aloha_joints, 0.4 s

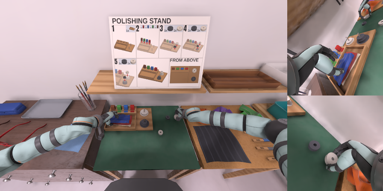R joints 60 59 -84 91 40 -43 93, 550 -254 22, 3 8 -100, 100 0 3, 35, tips 13 13 104, 17 62 105, 3 61 105. L joints 28 62 -43 123 40 -51 55, 458 179 118, 22 -13 -97, -84 48 -26, 36, tips 13 -15 105, 18 -63 105, 3 -64 105. Torso joints 250. Base. Head 0 37. Camera 141 0 640, 72 0 -70, 0 -100 0
[0.488, 1.080, -0.744, 2.153, 0.704, -0.896, 0.954, 0.45, 0.013, -0.015, 0.105, 0.018, -0.063, 0.105, 0.003, -0.064, 0.105, 1.050, 1.036, -1.466, 1.592, 0.695, -0.757, 1.628, 0.44, 0.013, 0.013, 0.104, 0.017, 0.062, 0.105, 0.003, 0.061, 0.105, 0.250, 0.000, 0.000, 0.000, -0.002, 0.650]

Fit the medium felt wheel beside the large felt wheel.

[0.488, 1.081, -0.744, 2.154, 0.704, -0.897, 0.955, 0.45, 0.013, -0.014, 0.105, 0.018, -0.064, 0.105, 0.003, -0.064, 0.105, 1.091, 1.033, -1.447, 1.652, 0.749, -0.841, 1.655, 0.25, 0.014, 0.026, 0.102, 0.017, 0.053, 0.103, 0.003, 0.056, 0.104, 0.250, 0.000, 0.000, 0.000, -0.002, 0.650]
